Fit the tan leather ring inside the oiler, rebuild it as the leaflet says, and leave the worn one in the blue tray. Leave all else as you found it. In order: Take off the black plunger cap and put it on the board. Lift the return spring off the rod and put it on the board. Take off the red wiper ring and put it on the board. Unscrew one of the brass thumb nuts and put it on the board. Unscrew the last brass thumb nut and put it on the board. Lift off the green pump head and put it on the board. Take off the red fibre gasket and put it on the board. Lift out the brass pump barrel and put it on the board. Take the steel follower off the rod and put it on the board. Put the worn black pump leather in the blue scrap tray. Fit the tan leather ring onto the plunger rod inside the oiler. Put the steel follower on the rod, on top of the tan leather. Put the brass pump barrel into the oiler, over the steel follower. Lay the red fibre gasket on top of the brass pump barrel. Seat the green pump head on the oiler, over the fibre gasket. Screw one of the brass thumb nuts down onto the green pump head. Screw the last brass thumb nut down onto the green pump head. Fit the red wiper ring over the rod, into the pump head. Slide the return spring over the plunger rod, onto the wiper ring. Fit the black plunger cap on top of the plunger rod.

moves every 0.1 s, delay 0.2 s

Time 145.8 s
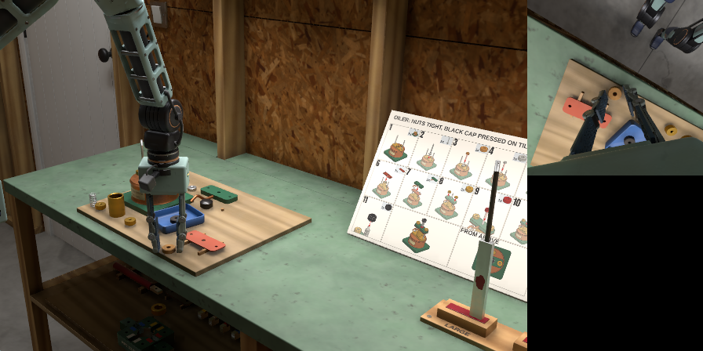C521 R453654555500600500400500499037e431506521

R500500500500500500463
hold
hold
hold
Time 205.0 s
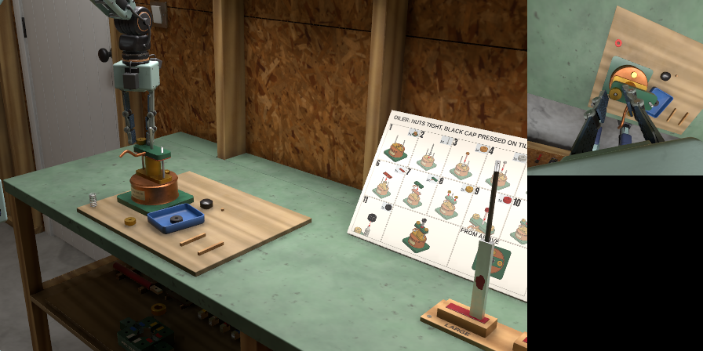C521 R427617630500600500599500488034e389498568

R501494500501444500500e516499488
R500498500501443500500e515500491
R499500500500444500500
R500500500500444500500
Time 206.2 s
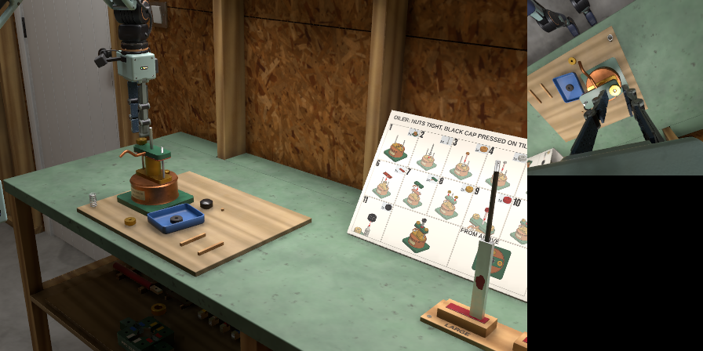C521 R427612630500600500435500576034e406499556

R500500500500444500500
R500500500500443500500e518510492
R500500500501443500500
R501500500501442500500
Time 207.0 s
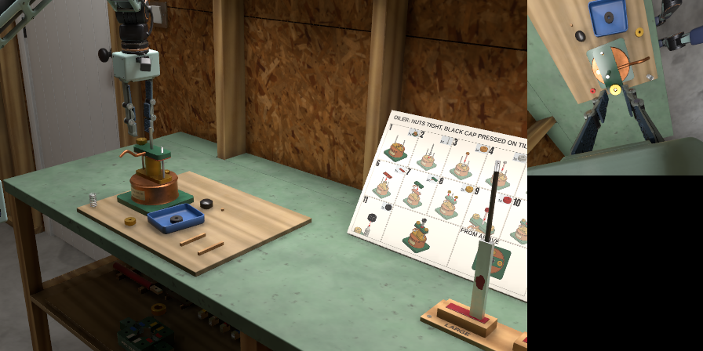C521 R427612630500600500433500426034e419506550

R500500500501443500500
R501500499500443500500
R500500500500442500500
R500501501501444500500e514516495
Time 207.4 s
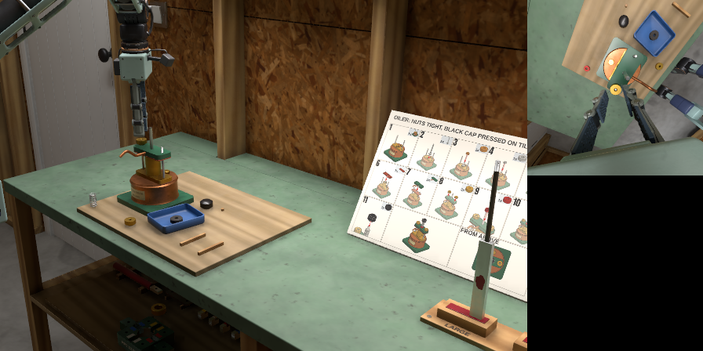C521 R427612630500600500512500401034e425511547

R500505500501444500500
R500511500500445500500
R500515500500456500500
R500515501501470500500
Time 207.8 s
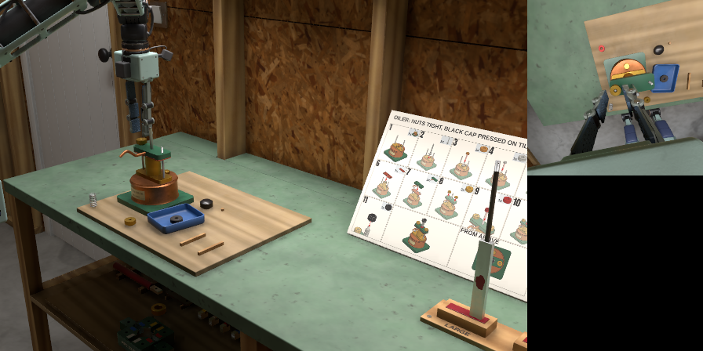C521 R427613630500600500583500444034e431518546

R500509500501485500500
R500503500500495500500
R500501500
hold
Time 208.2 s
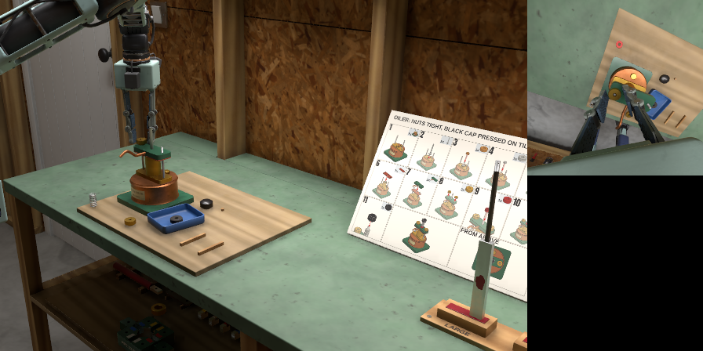C521 R427618630500600500599500489034e434523546

hold
hold
R500500500500500500466
hold
hold
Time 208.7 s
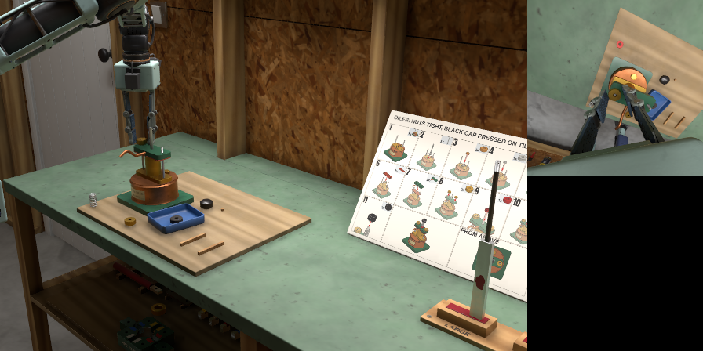C521 R427619630500600500599500489034e434523546

hold
hold
hold
R501499500500512500500e500499500
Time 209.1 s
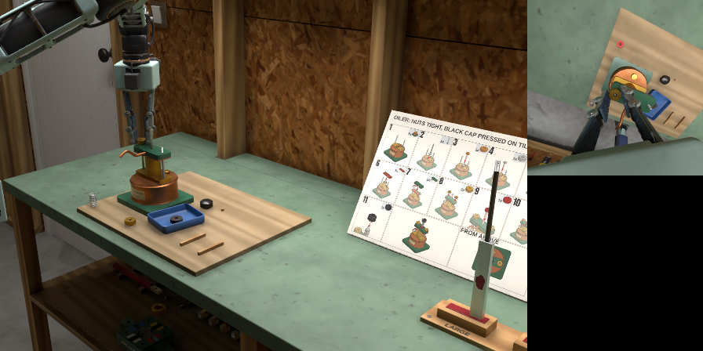C521 R427619630500600500599500490025e434523546

R501500500500533500500
R500500500500548500500
R500500500499553500500e490487504
R500500500499552500500
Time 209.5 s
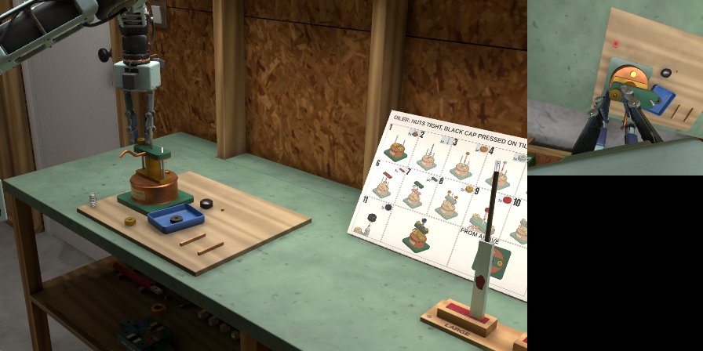C521 R427619630499600500595501468025e433522546

R500500500499553500500
R499500500499554500500e488487506
R499500500499554500500
R499500500499554500500
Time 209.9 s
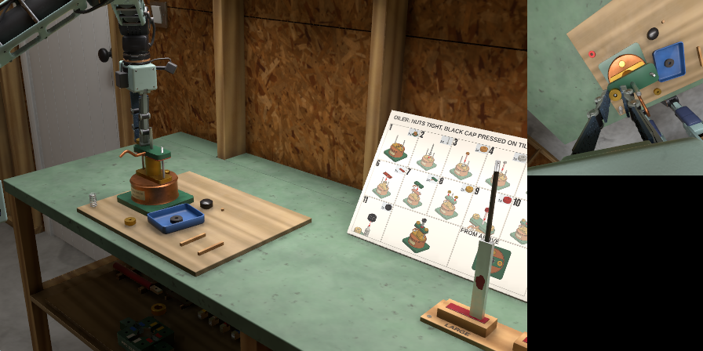C521 R427619630499600500544501410025e429516548

R499500501498554500500e487490507
R499500501498552500500
R499500501499553500500
R499500501499554500500
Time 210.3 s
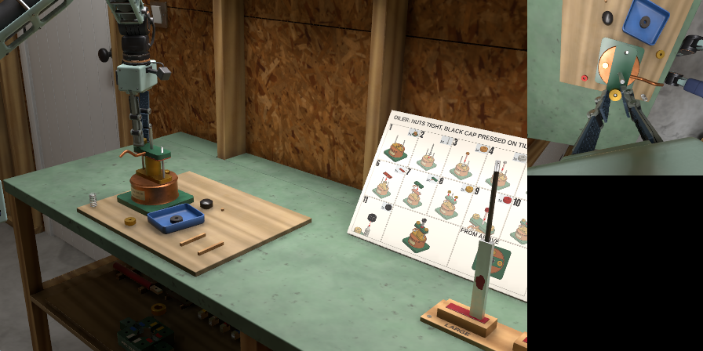C521 R427619630500600500465500406025e424511550

R499500501499554500500e487491508
R499501502499553500500
R499501502499554500500
R499501502499553500500
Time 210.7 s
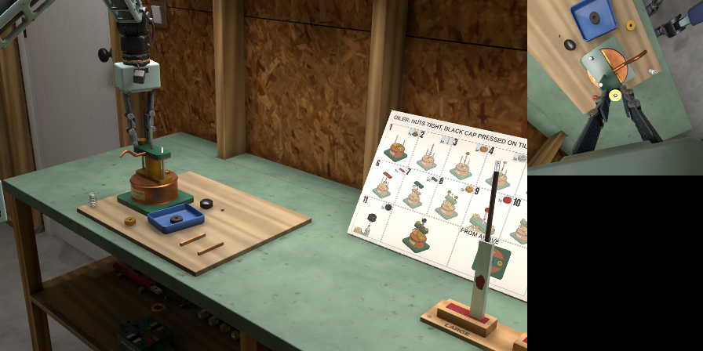C521 R427618630500600500409500459024e418506553

R500501502499553500500
R500501502500553500500e488495507
R500501502500554500500
R500501501499554500500
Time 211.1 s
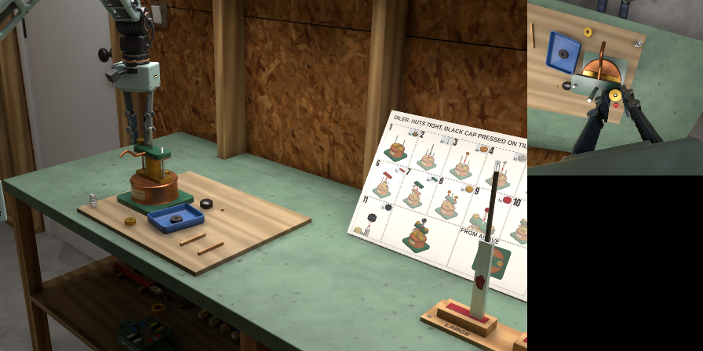C521 R427618630500600500407500537024e411503557

R500501501499553499500
R501501501499554499500
R501501501499553499500
R501501500499553499500e487498507
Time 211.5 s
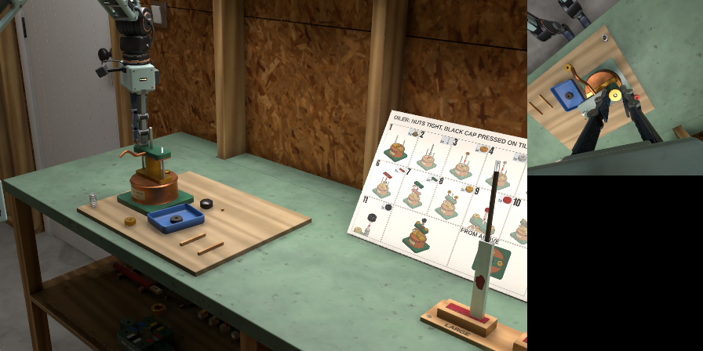C521 R427618630499600500463500593024e405501560

R501501500499553499500
R501502500499553500500
R501502499498553500500
R500502499498553500500
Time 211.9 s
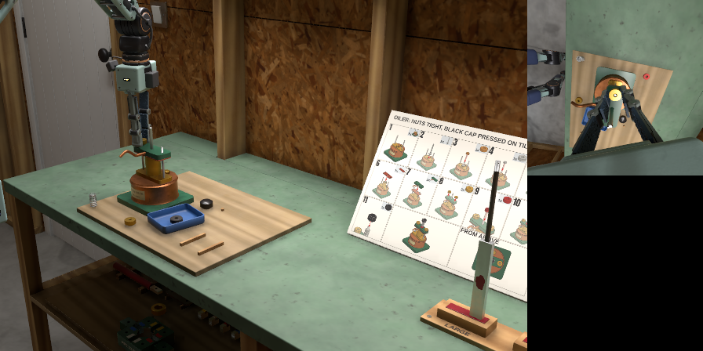C521 R427618630500600501540499592024e399499563

R500502499498553500500
R500502499498554500500
R500502499498552500500e488501508
R500502499498541500500
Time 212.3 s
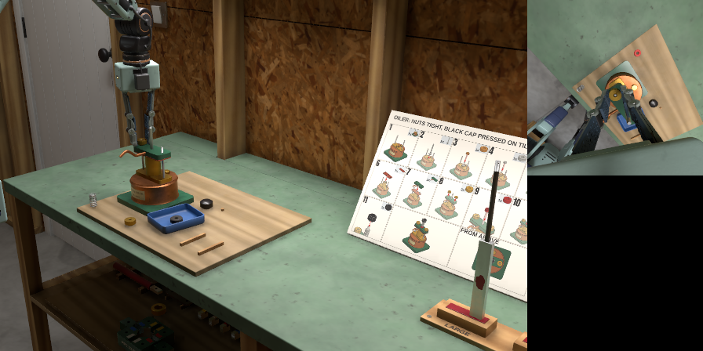C521 R427618631500600501594500534024e392499566

R499502499499520500500
hold
hold
R499502498499499500510
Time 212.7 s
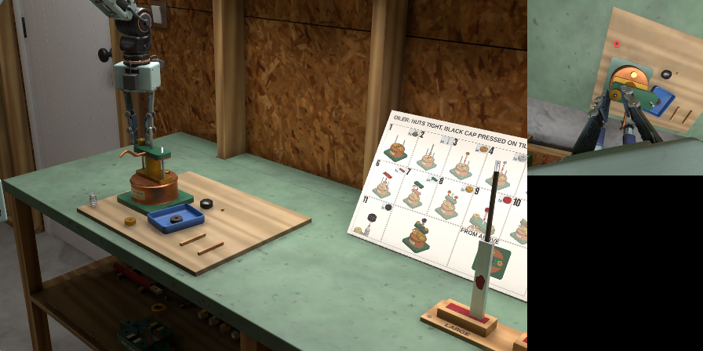C521 R427618631500600501597500478024e389499569

R499502498499499500509
hold
R500500500
R500499500500498500500
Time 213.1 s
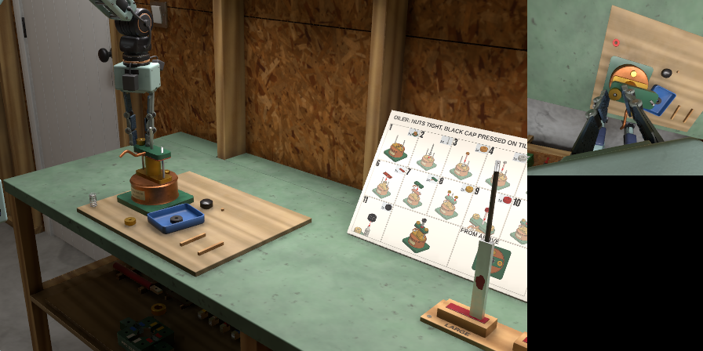C521 R427619630500600500597500478033e388499569

R500492501500489500500
R500484500500477500500
R500483500501462500500
R500488500501450500500
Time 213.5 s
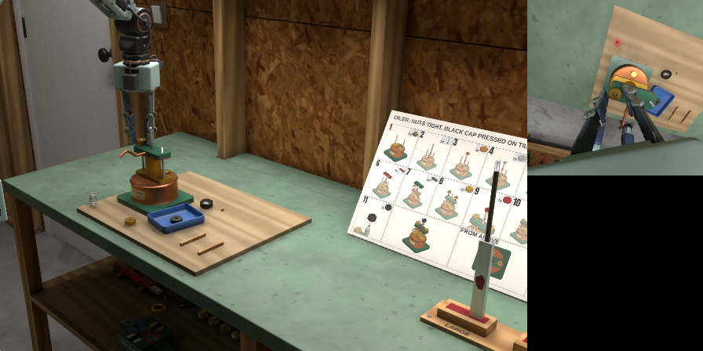C521 R427617630500600500599500484034e389499568

R500495500500443500500
R501498501500443501500
R500500501501442501500e518502491
R500500500501443501500
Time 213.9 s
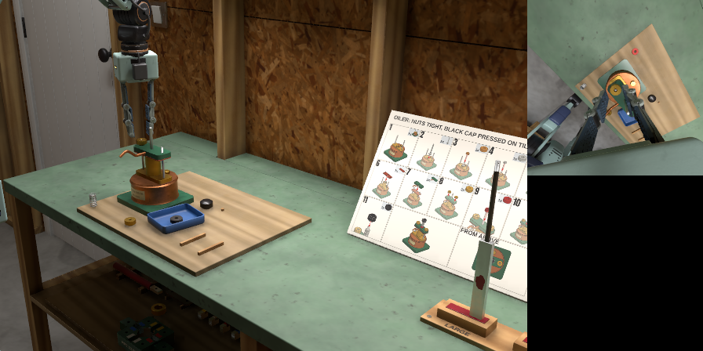C521 R427612630501600500587500550034e392496564

R500500499501442500500
R500500500501443500500
R500500500500443500500
R500500500500444501500e517505492
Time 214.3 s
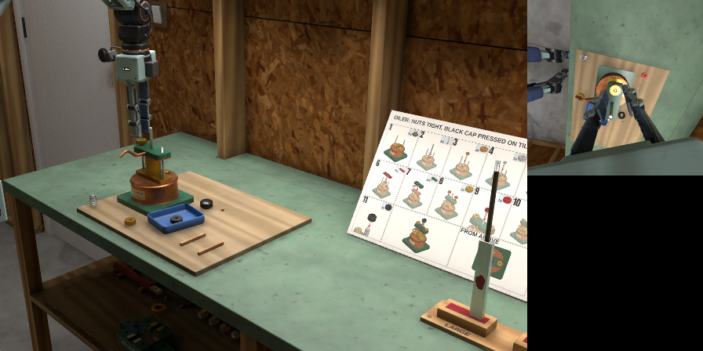C521 R427612630500600500518500598034e398497560

R500500501501442501500
R501500500501443500500
R500500500501444500500
R500500500500444500500
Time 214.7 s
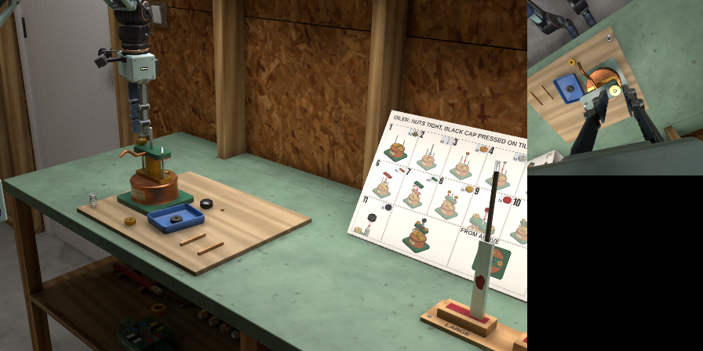C521 R427612630500600500437500578034e405499557

R500500500500443500500e518509492
R500500500501443501500
R501499500501444501500
R500500500501444500500
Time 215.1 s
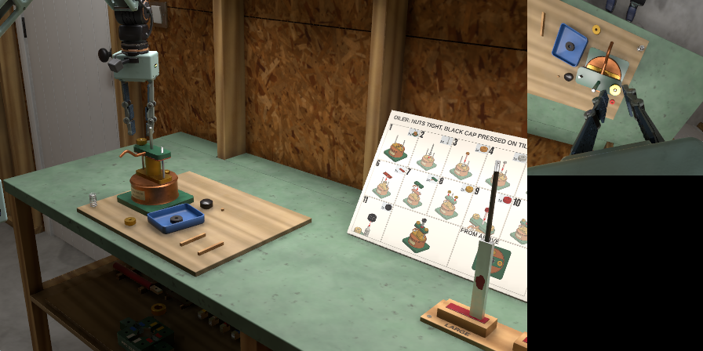C521 R427612630500600500400500503034e412502554

R499500500501444500500
R500500500500443500500
R501500500500442500500
R500500501501442500500e516514493
